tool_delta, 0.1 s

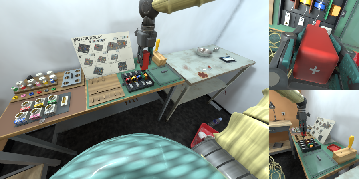R 59 272 481, 0 100 0, 93 0 37, 42. Camera 481, 0 74 67, 100 0 0

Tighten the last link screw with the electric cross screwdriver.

R500500507500499500490
